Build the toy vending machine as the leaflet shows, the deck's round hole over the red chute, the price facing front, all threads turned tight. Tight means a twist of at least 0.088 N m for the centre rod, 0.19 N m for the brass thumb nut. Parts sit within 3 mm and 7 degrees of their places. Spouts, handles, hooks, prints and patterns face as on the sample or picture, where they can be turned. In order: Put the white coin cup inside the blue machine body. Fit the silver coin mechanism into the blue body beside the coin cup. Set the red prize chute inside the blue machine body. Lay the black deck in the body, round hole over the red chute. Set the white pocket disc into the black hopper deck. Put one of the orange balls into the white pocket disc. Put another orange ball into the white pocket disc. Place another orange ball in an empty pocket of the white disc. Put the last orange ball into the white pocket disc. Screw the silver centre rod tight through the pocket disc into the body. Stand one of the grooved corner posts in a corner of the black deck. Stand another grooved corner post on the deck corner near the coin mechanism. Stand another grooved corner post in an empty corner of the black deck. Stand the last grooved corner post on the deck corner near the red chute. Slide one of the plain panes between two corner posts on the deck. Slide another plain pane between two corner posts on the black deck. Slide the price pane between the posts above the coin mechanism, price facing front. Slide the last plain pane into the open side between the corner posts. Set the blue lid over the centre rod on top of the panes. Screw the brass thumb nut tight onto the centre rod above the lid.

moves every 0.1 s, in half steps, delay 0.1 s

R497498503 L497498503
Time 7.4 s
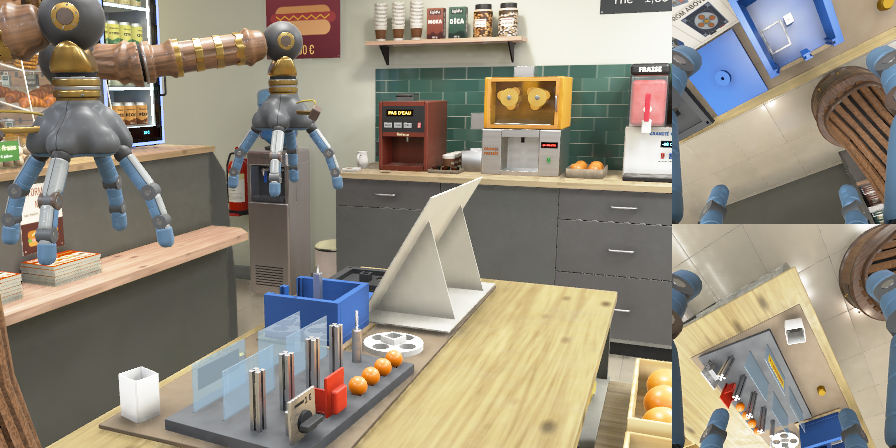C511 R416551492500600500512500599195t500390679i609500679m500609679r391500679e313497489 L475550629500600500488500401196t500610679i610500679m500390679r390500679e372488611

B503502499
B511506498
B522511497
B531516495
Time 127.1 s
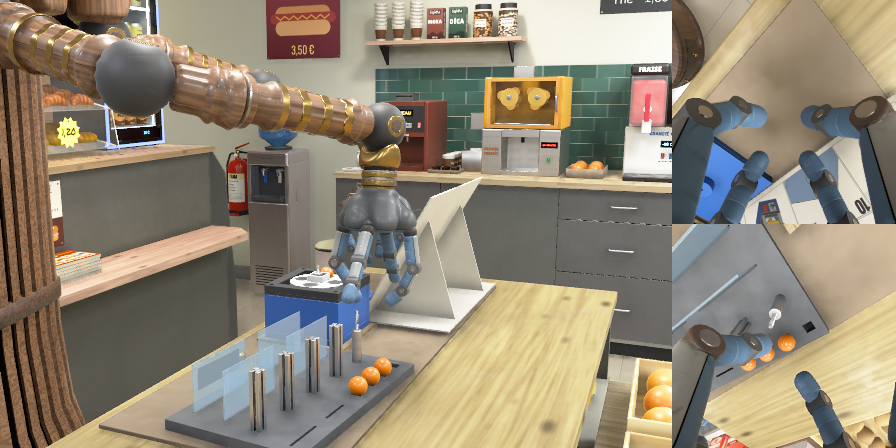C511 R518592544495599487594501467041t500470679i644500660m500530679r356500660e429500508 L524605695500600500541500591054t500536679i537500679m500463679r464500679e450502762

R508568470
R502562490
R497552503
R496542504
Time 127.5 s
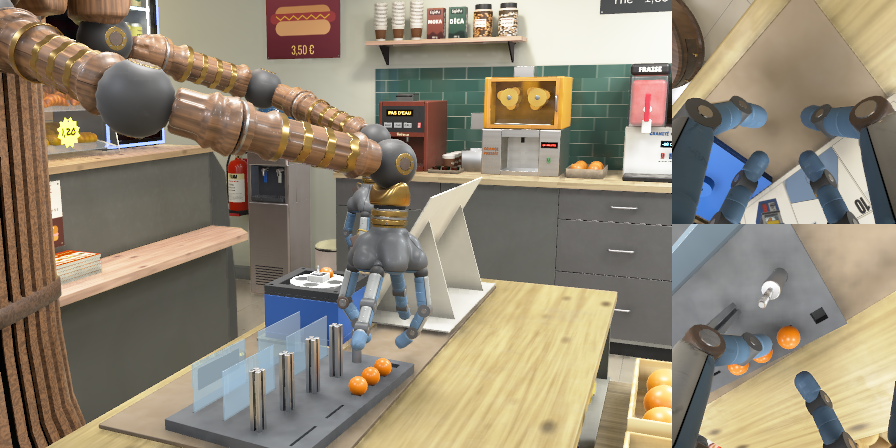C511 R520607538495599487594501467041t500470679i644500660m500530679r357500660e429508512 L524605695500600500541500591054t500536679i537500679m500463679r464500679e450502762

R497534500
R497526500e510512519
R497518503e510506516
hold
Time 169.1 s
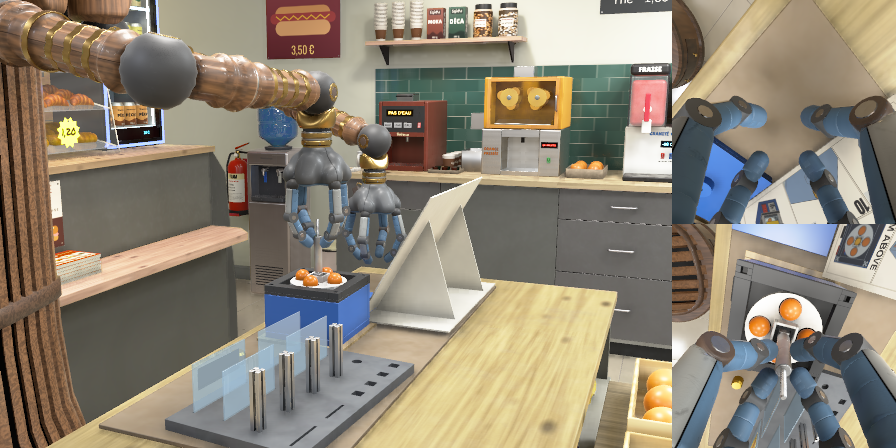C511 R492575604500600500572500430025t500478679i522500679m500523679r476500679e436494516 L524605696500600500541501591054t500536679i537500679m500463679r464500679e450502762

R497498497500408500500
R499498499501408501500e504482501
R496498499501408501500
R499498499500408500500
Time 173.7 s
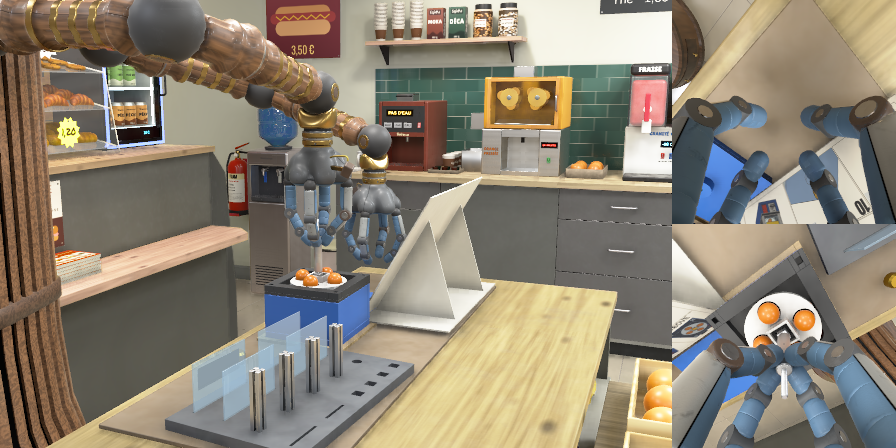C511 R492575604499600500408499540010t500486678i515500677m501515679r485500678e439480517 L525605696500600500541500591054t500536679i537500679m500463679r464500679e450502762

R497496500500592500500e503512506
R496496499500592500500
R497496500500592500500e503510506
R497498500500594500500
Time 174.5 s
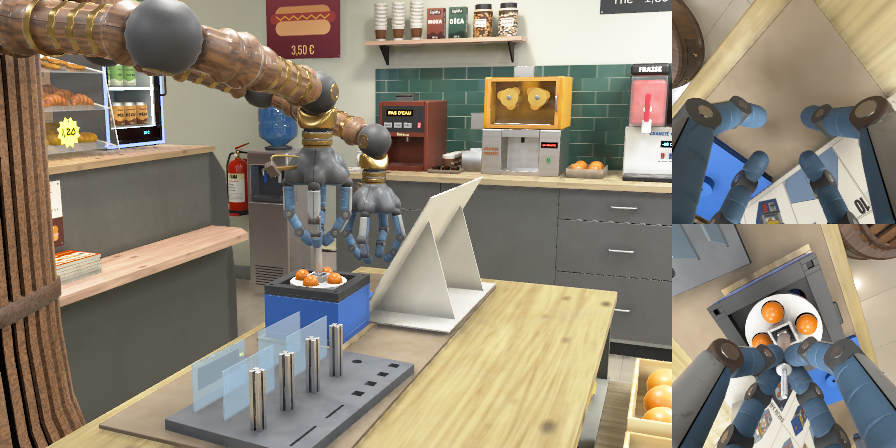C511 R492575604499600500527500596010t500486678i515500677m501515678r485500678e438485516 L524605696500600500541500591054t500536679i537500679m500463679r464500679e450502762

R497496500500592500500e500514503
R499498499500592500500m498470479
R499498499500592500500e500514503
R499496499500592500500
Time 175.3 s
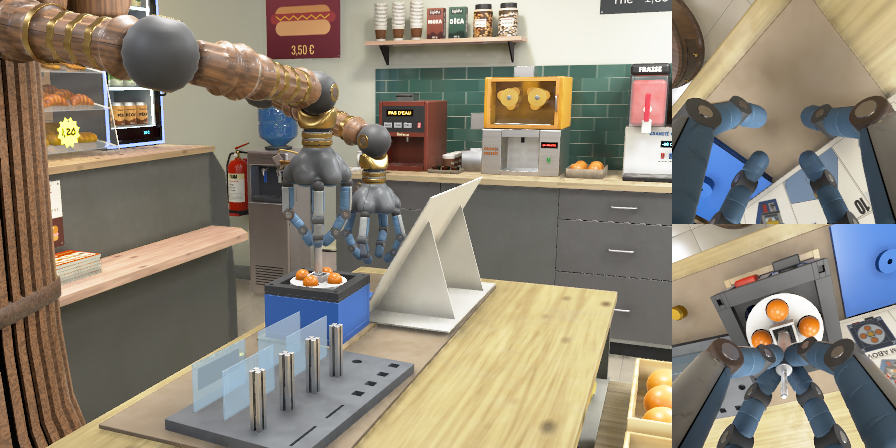C511 R492575604500600500599500487010t500486678i515500677m501515678r485500678e437491516 L524605696500600500541500591054t500536679i537500679m500463679r464500679e450502762

R499498499501594499500
R497498497501592499500e497520503
R497498497500592500500
R499498499500592500500m497470479r528498481e499518504
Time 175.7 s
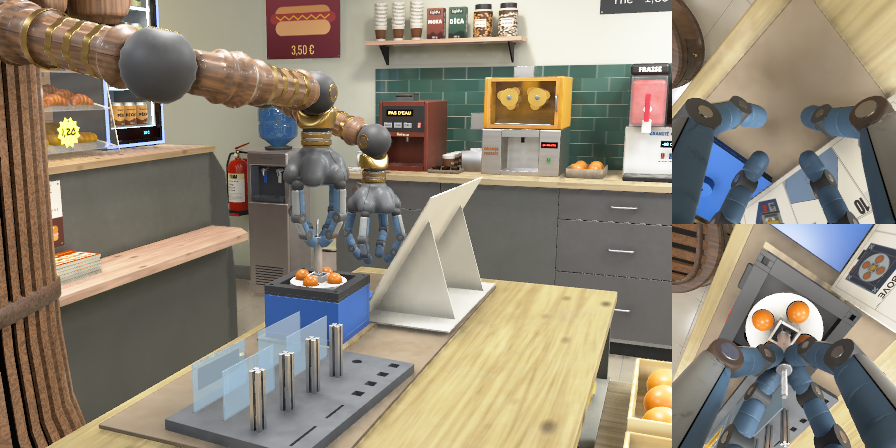C511 R492575604500600500566500425010t500486678i515500677m500515678r485500678e436495516 L525605696500600500541501591054t500536679i537500679m500463679r464500679e450502762

R497498497500592500500
R497498497500592500500e498522507
R497498497500588500500
R496498499499568499500
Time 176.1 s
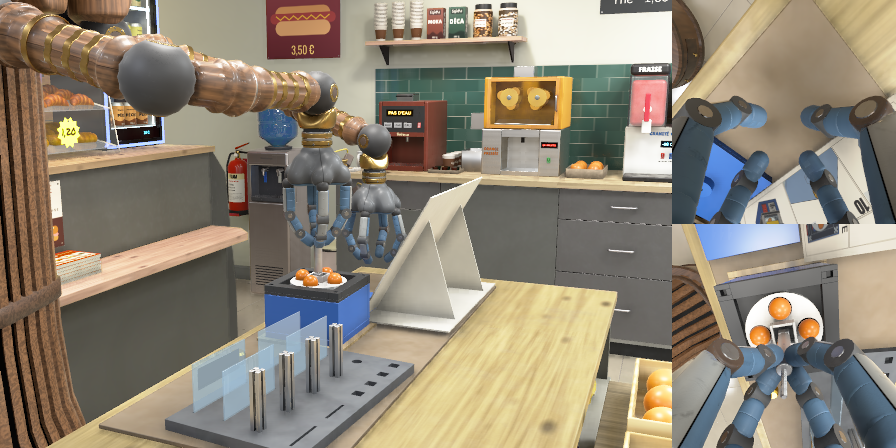C511 R492575604500600500502500400010t500486678i514500677m500515678r485499678e435500516 L525605696500600500541501591054t500536679i537500679m500463679r464500679e450502762

R496498499499544499500e503508506
R496498499500520500500
hold
hold
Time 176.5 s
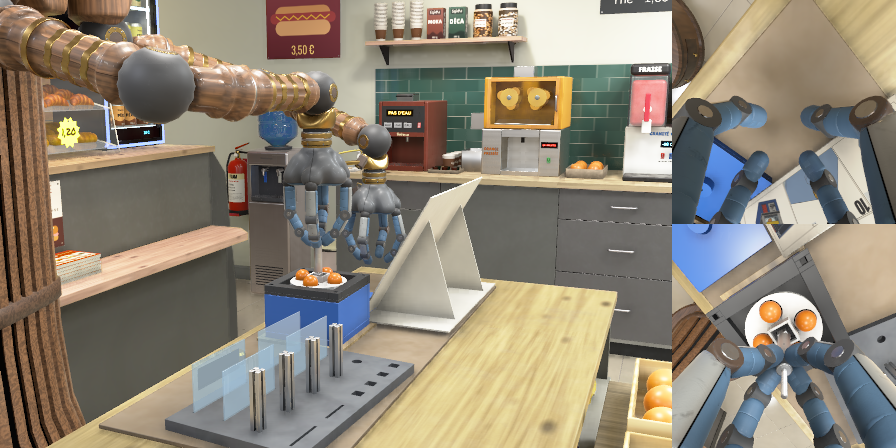C511 R492575604500600500482500402010t500486678i514500677m500515678r485499678e435501516 L525605696500600500541501591054t500536679i537500679m500463679r464500679e450502762

Rt500521487i475499483m498471480r527499482
R497498497500502500500t500510495i487500493m499485492r514499493
R497498497500504500500t500499500i499500500m500499500r500500501
R496498499500500500500i501500500m500501500r499500500
R496498499500490500500t500499499i501500499m500502499r499500499
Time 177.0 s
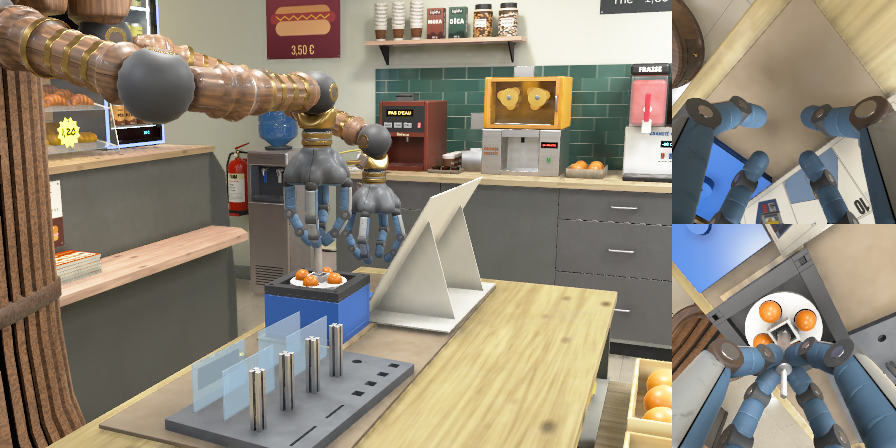C511 R492575604500600500481500402013t500484679i516500678m500516679r483499679e435501516 L524605696500600500541501591054t500536679i537500679m500463679r464500679e450502762

R496500499500470500500t500499499i502500499m500502499r498500499
R497500497500450500500t500497499i503500499m500503499r497500499e506488503
R499498499500430500500t500494500i506500500m500505500r494501500
R499498499501416499500t500494501i506500501r496501501e506478500
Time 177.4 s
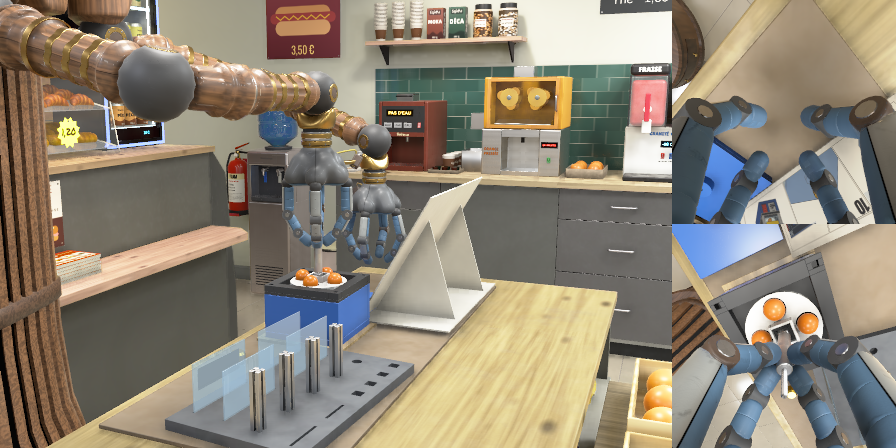C511 R492575604500600500510500400018t500481678i519500677m500519678r481499678e435499516 L525605696500600500541501591054t500536679i537500679m500463679r464500679e450502762

R497498500501410499500t500497501i503500502
R497496497500408500500i501500501
R496498499500408500500r499500500e507482504
R499500499500408500500
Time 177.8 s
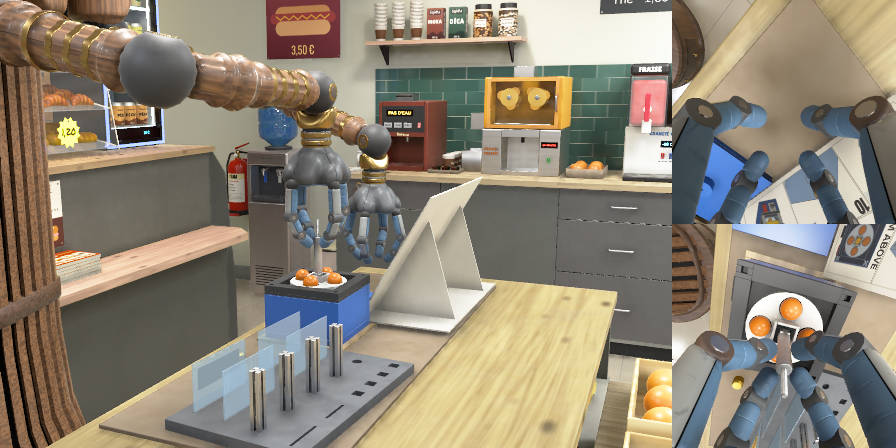C511 R492575604500600500571500430026t500477679i523500679m500523679r478500679e436494516 L524605696500600500541501591054t500536679i537500679m500463679r464500679e450502762

R499498499500408500500e507482504
R496498499500408500500
R496498499500408500500e504482501
R499498499501408501500
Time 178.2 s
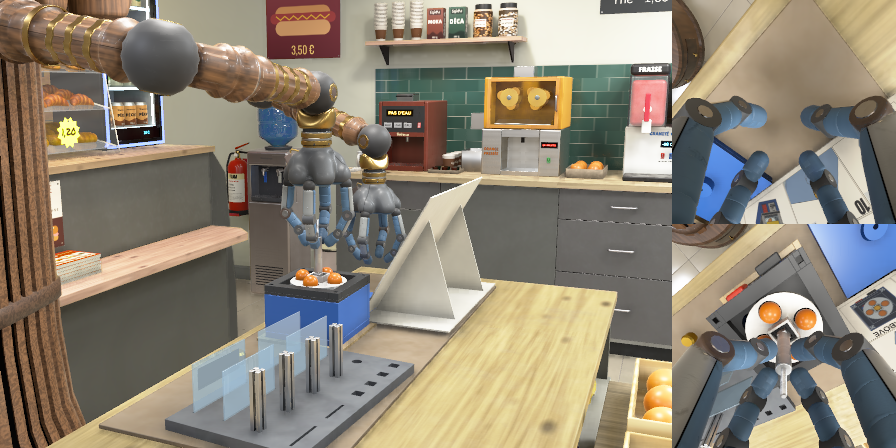C511 R492575604500600500600500494026t500477679i523500679m500523679r477500679e437490516 L524605696500600500541501591054t500536679i537500679m500463679r464500679e450502762

R499498499500408500500
R497500497500408500500e506488506
R497498497500408500500
R499496499500408500500e507486507
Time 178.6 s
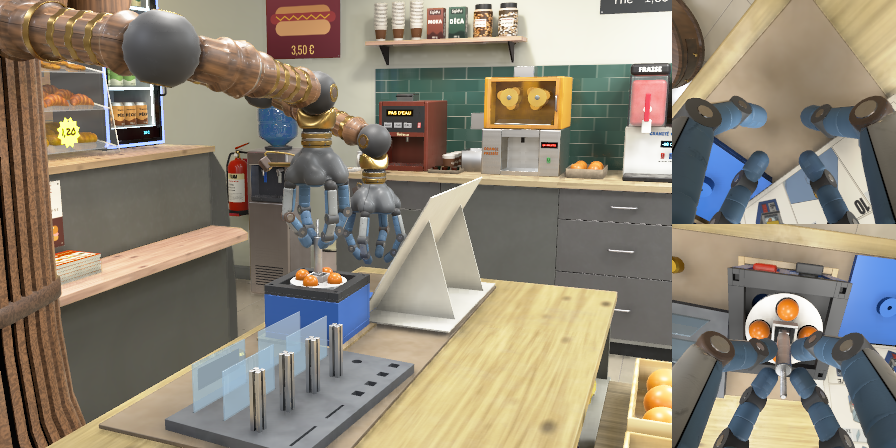C511 R492575604500600500579500561026t500477679i523500679m500523679r477500679e438487516 L525605696500600500541501591054t500536679i537500679m500463679r464500679e450502762

R497498500500408500500
R497498497500408500500e504490504
R497500497500410500500
R497498497500410500500e504488504
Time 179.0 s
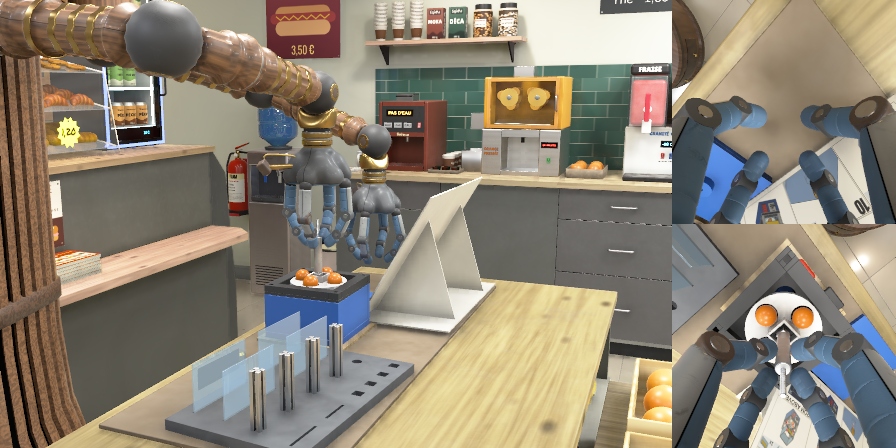C511 R492575604499600500520500598026t500477679i523500679m500523679r477500679e438484516 L524605696500600500541501591054t500536679i537500679m500463679r464500679e450502762

R496498499500408500500
R499498499500408500500e503490503
R499500499500408500500
R497498497500408500500e503492503
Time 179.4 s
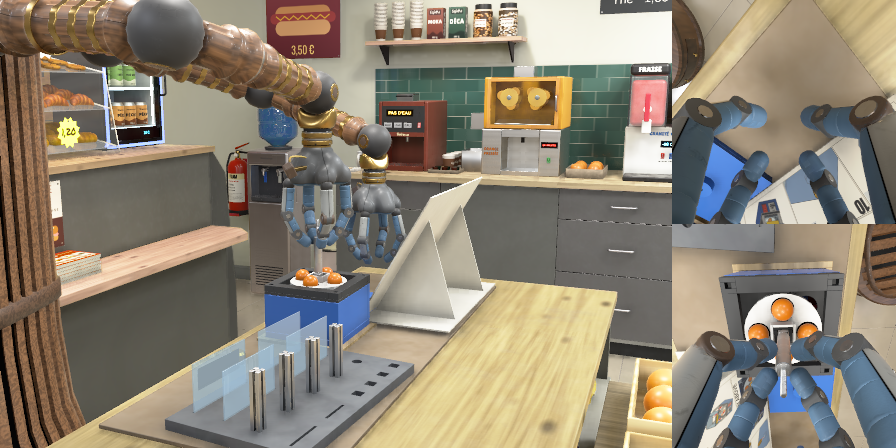C511 R492575604499600500452500588026t500477679i523500679m500523679r477500679e439481517 L524605696500600500541500591054t500536679i537500679m500463679r464500679e450502762

R496498499500408500500
R497496500500408500500e504496507
R497498500501408499500
R496500499501408499500e501492501
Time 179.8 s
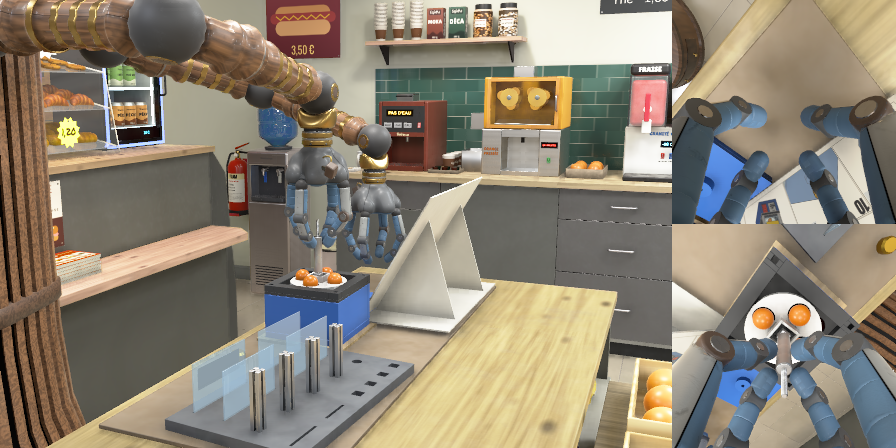C511 R492575604500600499406500534026t500477679i523500679m500523679r477500679e439480517 L525605696500600500541501591054t500536679i537500679m500463679r464500679e450502762

R496500499500408500500
R499496499500408500500
R497498497500408500500e504498507
R497500497500412500500
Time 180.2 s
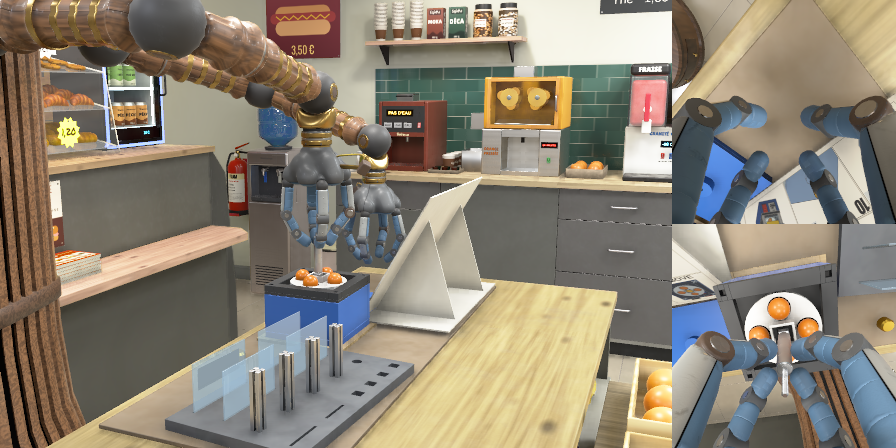C511 R492575604500600500407500464026t500477679i523500679m500523679r477500679e440478518 L524605696500600500541501591054t500536679i537500679m500463679r464500679e450502762

R497498497500428500500e504496504
R497498497500448500500
R499496499500472500500
hold
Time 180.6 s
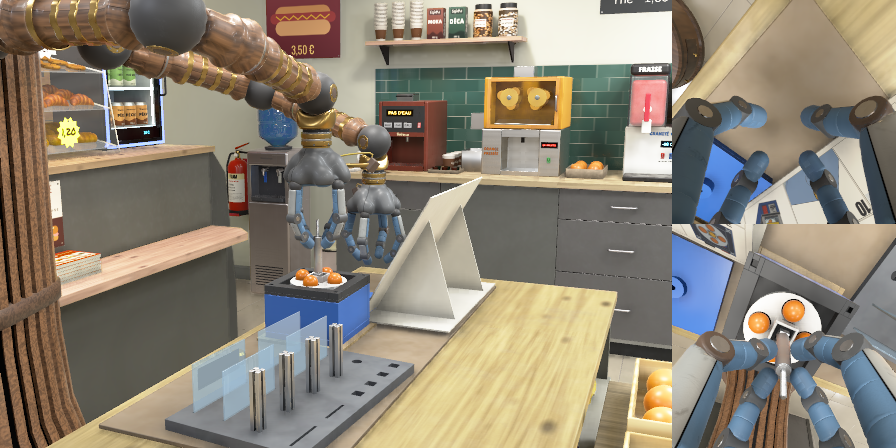C511 R492575604500600499434499424026t500477679i523500679m500523679r477500679e440477518 L525605696500600500541500591054t500536679i537500679m500463679r464500679e450503762

R496500499
hold
Rt500504500i497500500m500497500r503500500
R496500499501504499500t500505500i491500500m500492500r509500500
R497498500501508499500t500505500i490500500m500490500r510500500
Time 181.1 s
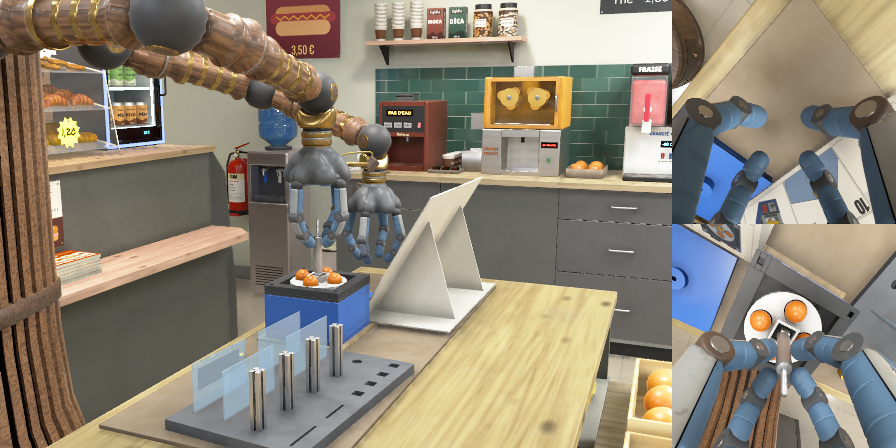C511 R492575604500600499435499424023t500479679i522500679m500522679r478500679e440477517 L524605696500600500541500591054t500536679i537500679m500463679r464500679e450503762

R499498499500508500500t500505500i495500500m500495500r506500500
R497498497500512500500t500505500i499500500m500499500
R497500497500528500500t500505497i491500495m500491495r509500495
R497500497500548500500t500512492i479500487m500480487r521500487e503508506
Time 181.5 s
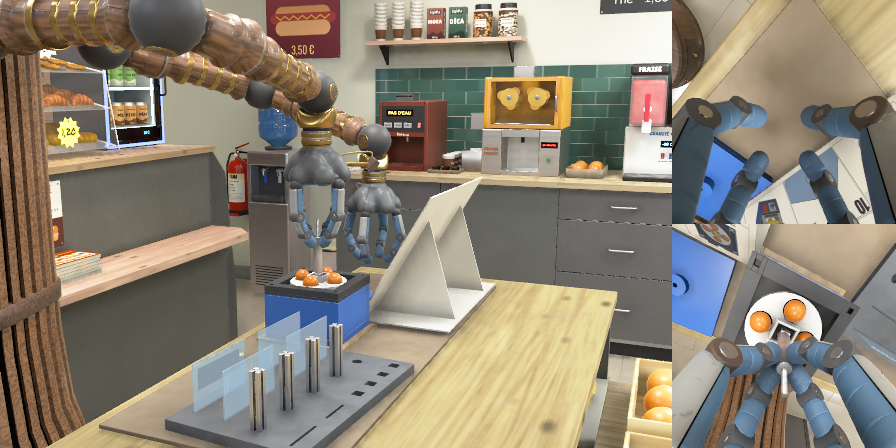C511 R492575604500600500428500431014t500484680i517500680m500517680r483500680e440478517 L524605696500600500541500591054t500536679i537500679m500463679r464500679e450503762

R497500497500570500500t500517488i471500481m500472481r528500481
R499498499500586500500r528500481e503508503
R497496500500592500500t500518488i470501479m500471480r530500479
R497496500500592500500t500519488i470501479e503508506
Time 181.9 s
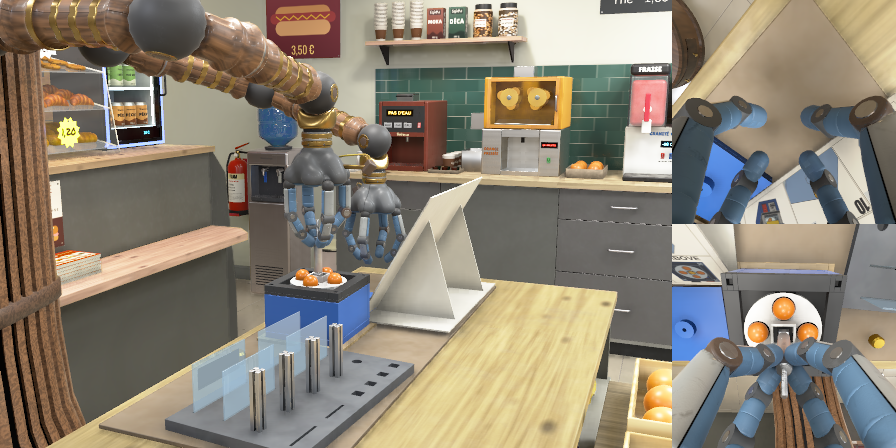C511 R492576604500600500402500480010t500485678i515500679m500515678r485500679e439479517 L524605696500600500541500591054t500536679i537500679m500463679r464500679e450503763

R497496497500592500500m500470480r530500479
R497496497499592499500e503508506
R496496499499592499500
R497496500500592500500e500510500
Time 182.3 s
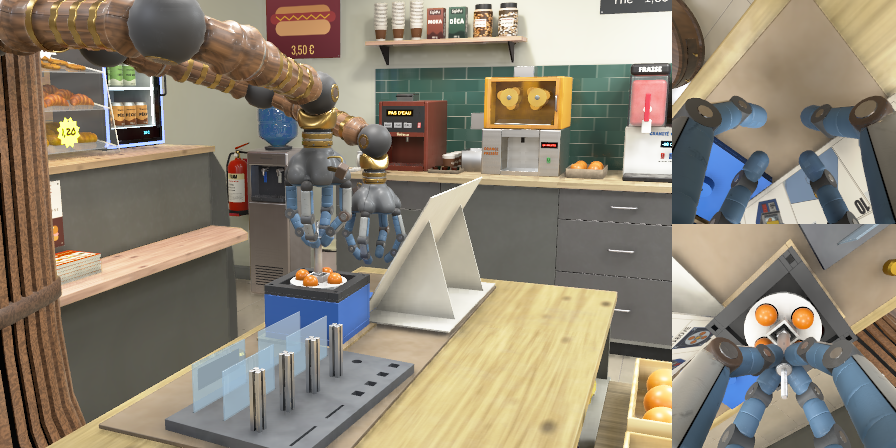C511 R492576604500600499413500549010t500485678i515500678m500515678r485500679e439481517 L524605696500600500541501591054t500536679i537500679m500463679r464500679e450502762

R499496499501592499500
R497496497500592500500e500506500
R497498497500594500500
R499498499500594500500e503510506
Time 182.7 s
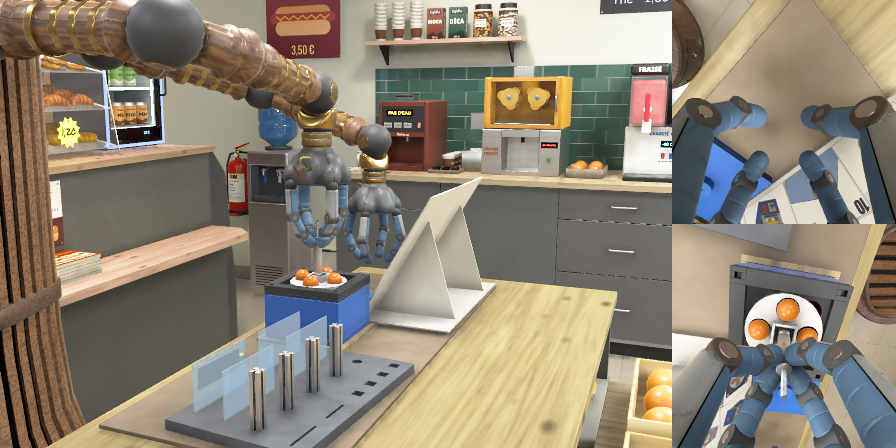C511 R492576604499600500467500594010t500485678i515500679m500515678r485500679e439482516 L525605696500600500541500591054t500536679i537500679m500463679r464500679e450503762

R497496497500592500500
R496498499500592500500
R499498499500592500500e501514504
R499498499500592500500
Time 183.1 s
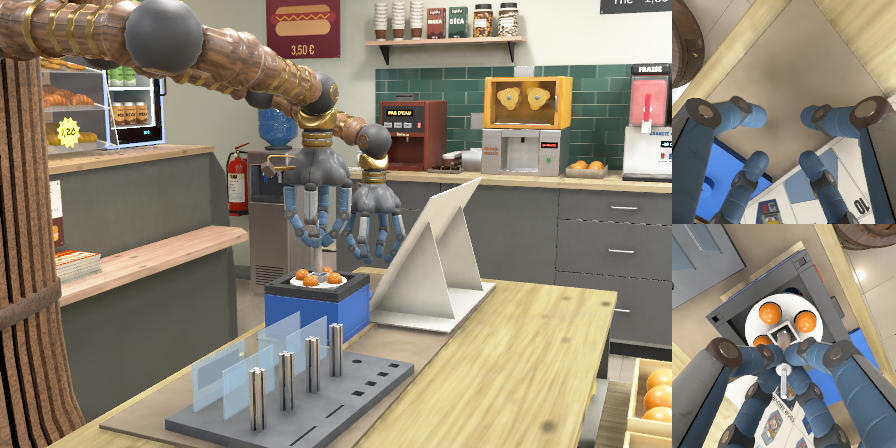C511 R492576604499600500537500593010t500485678i515500678m500515678r485500678e438485516 L525605696500600500541501591054t500536679i537500679m500463679r464500679e450503762

R496498499500592500500e501512504
R496498499500592500500i469502479m499471480
R499498499500592500500e500514503
R497498497500594500500
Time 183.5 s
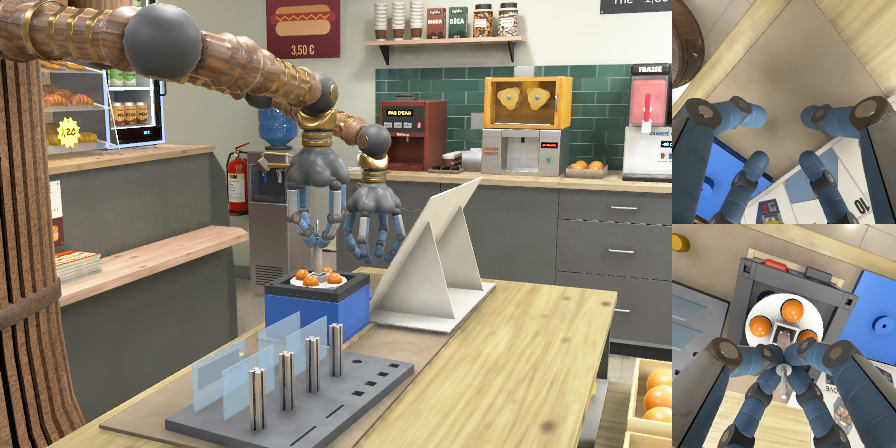C511 R492576604500600500589500546010t500485678i515500678m500515678r485500679e438487516 L524605696500600500541501591054t500536679i537500679m500463679r464500679e450503762

R496498499500594500500e500514503
R497498500500592500500
R499498499500592500500e500514503
R497498497500592500500
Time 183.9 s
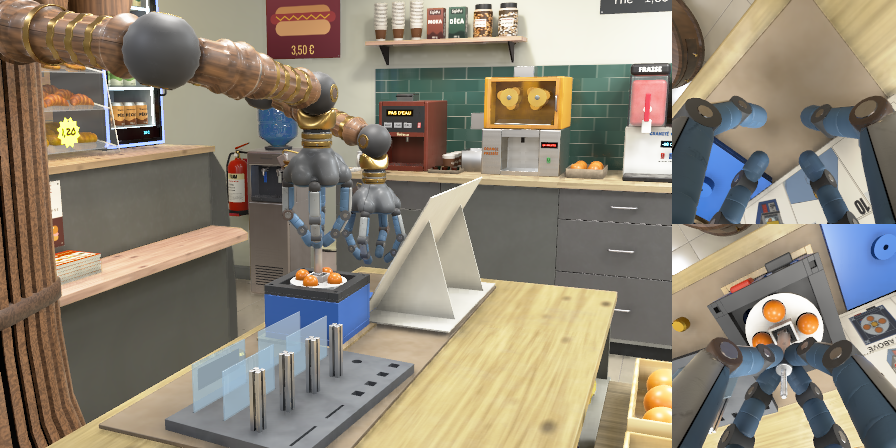C511 R492576604500600500597500476010t500485678i515500678m500515678r485500679e437490516 L524605696500600500541500591054t500536679i537500679m500463679r464500679e450503762

R496498499500592500500
R497498500500592500500e500518506
R497498497500592500500
R496498499500592500500e500518506
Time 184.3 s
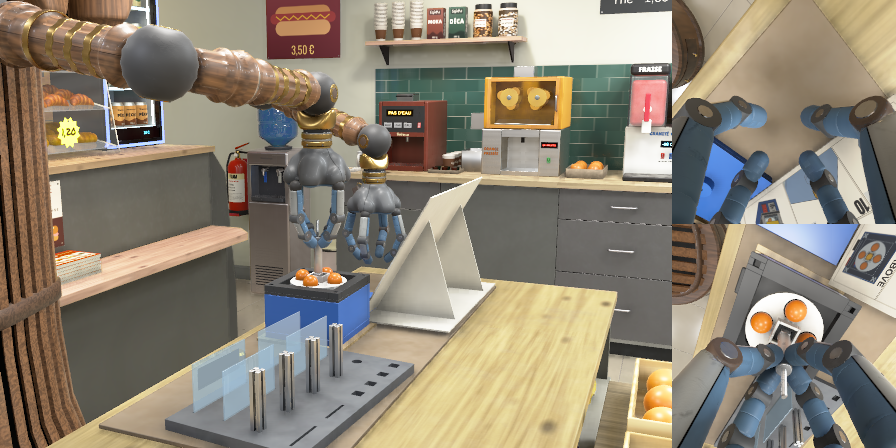C511 R492576604500600500558500418010t500485678i515500678m500515678r485500679e436494516 L525605696500600500541501591054t500536679i537500679m500463679r464500679e450503762

R496498499500592500500
R497498500499586499500e500518506
R497498500499566499500
R496498499500542500500
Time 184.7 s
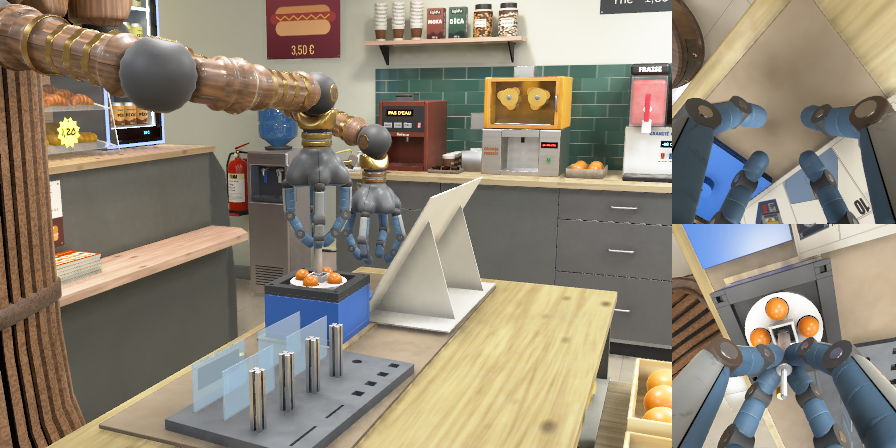C511 R492576604500600500495500400010t500485678i515500678m500515678r485500679e436498516 L525605696500600500541500591054t500536679i537500679m500463679r464500679e450503762

hold
R497498497500504500500
hold
hold
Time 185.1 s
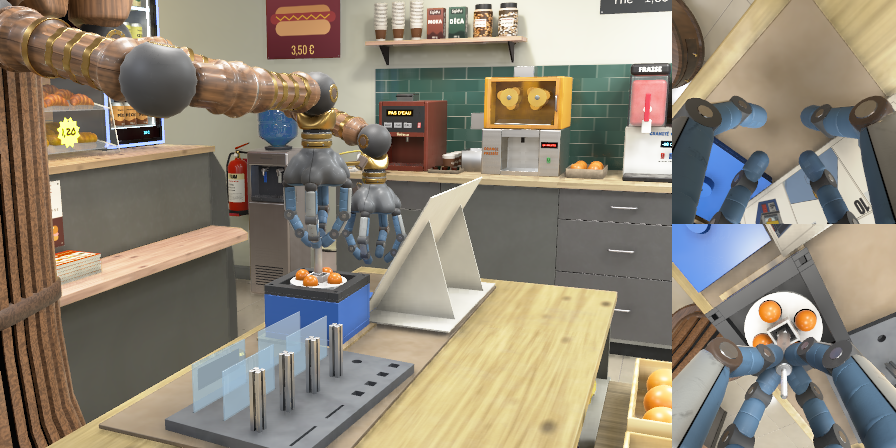C511 R492576604500600500482500402010t500485678i515500678m500515678r485500679e436499516 L524605696500600500541501591054t500536679i537500679m500463679r464500679e450503762

R497498500501502499500t500513492i479502487m499480488r521500487
Rt500503498i495500497m500495497r505500497
R497498497500500500500t500499500i501500500m500501500r499500500
R497498497500492500500t500499500i501500500m500501500r499500500
R497498500500472500500t500498500i501500500m500502500r498500500e504488501
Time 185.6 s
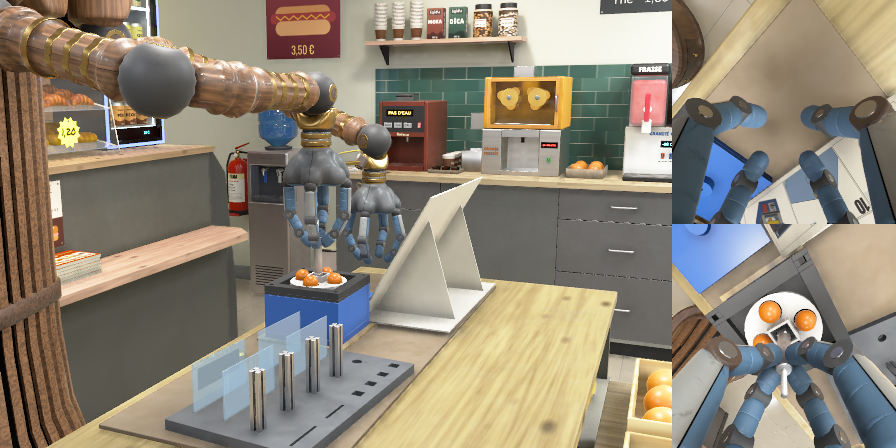C511 R492576604500600500482500402013t500483678i516500679m500516679r483500679e435499516 L524605696500600500541500591054t500536679i537500679m500463679r464500679e450503762

R497498500500450500500t500498499i502500499m500502499r498500499
R497498497500428500500t500495499i506500499m500505499r494500499
R497500497500414500500t500496501m501506500e506484503
R497500497500410500500t500497501m500504501
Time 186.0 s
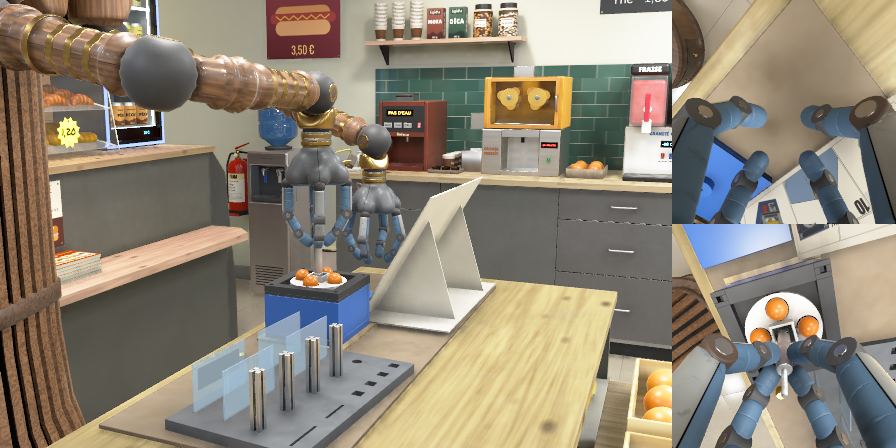C511 R492576604500600500526500403020t500480677i520500678m500520678r480500678e436495516 L524605696500600500541501591054t500536679i537500679m500463679r464500679e450503762

R499498499500408500500t500498501i502500501r498500501e506482503
R497498500501408501500
R496498499501408501500e504482501
R497498497500408500500
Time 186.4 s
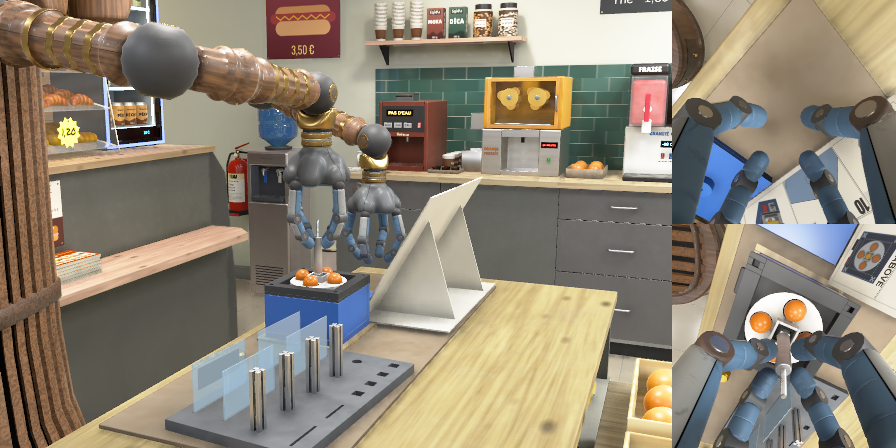C511 R492576604500600500582500443026t500477679i523500679m500523679r477500679e437491515 L524605696500600500541500591054t500536679i537500679m500463679r464500679e450503762

R499496499500408500500
R497498500500408500500e506490506
R497500497500408500500
R497498497500408500500e504488504
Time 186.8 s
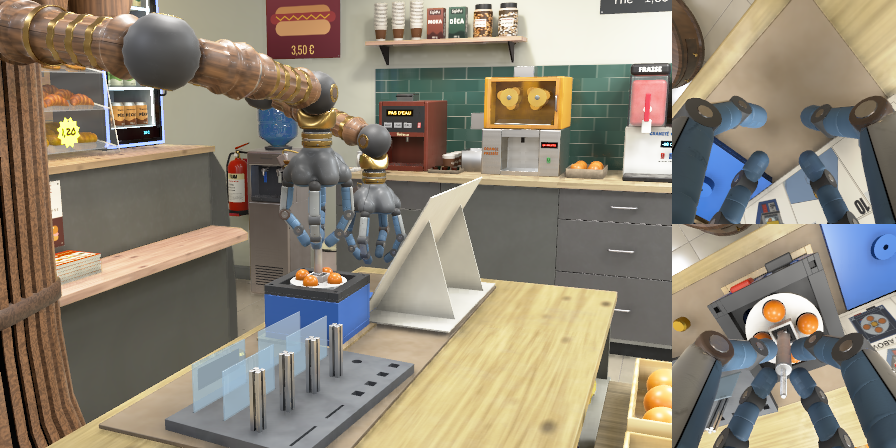C511 R492576604500600500599500511026t500477679i523500679m500523679r477500679e438488516 L524605696500600500541500591054t500536679i537500679m500463679r464500679e450503762

R499498499500408500500
R497498500500408500500e506486506
R496500499500408500500
R497498497500408500500e503492503
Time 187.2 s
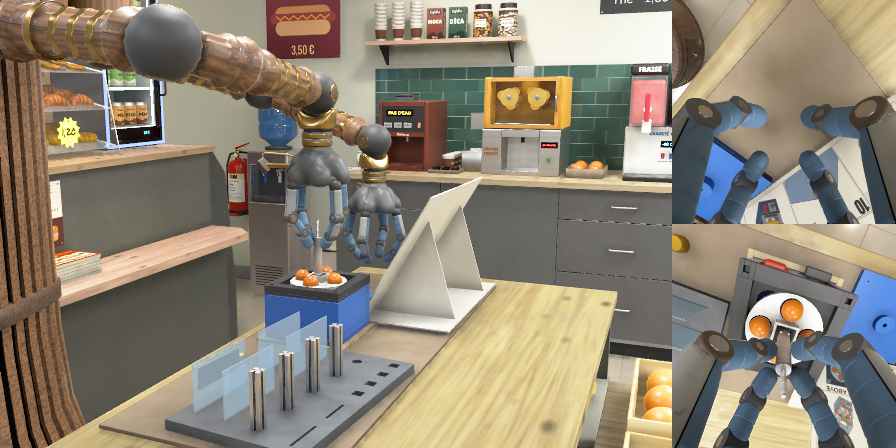C511 R492576604500600500568500574026t500477679i523500679m500523679r477500679e438485516 L524605696500600500541501591054t500536679i537500679m500463679r464500679e450503762

R497498497501408501500
R499498499500408500500e504490504
R499498499500408500500
R496498499500408500500e506494509
